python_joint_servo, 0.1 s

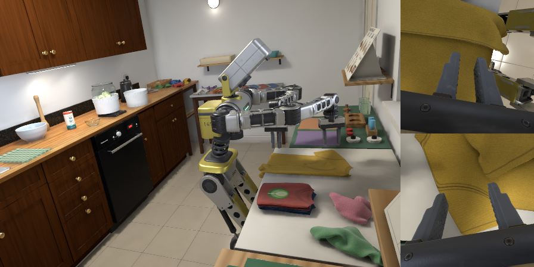R joints 89 -13 -90 47 -94 94 -45, 503 83 912, 2 -9 -100, -97 -25 0, 51. L joints 85 34 -90 141 79 -72 17, 242 19 911, 0 -35 -94, -100 1 0, 20. Torso joints 370. Base. Camera 479 -1436 1501, -39 87 -31, 92 36 -14
right.servo_j([1.558, -0.220, -1.563, 0.823, -1.649, 1.633, -0.778])
right.gripper.move(0.051)
left.servo_j([1.486, 0.598, -1.571, 2.461, 1.387, -1.252, 0.297])
left.gripper.move(0.020)
torso.move(0.370)
base.move(0.000, 0.000, 0.000)

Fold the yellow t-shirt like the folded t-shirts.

right.servo_j([1.558, -0.201, -1.562, 0.853, -1.648, 1.635, -0.759])
left.servo_j([1.496, 0.623, -1.569, 2.458, 1.411, -1.272, 0.303])
left.gripper.move(0.023)
